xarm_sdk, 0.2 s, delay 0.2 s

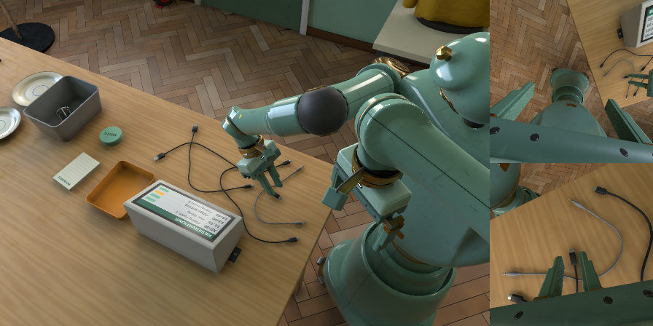R 395 -234 34, -22 51 -84, 92 39 0, 24. L 408 59 353, 0 0 -100, 0 -100 0, 110. Camera 700 278 924, -24 -56 -80, -90 44 -3
right.set_servo_cartesian([394.8, -233.6, 34.0, -179.8, -33.4, 112.7])
right.set_gripper_position(187)
left.set_servo_cartesian([407.6, 59.5, 353.3, 179.9, 0.0, -0.1])
left.set_gripper_position(850)

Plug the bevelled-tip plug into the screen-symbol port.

right.set_servo_cartesian([394.8, -233.9, 22.8, -179.8, -33.3, 112.8])
left.set_servo_cartesian([407.8, 59.6, 353.2, 179.9, 0.0, -0.1])
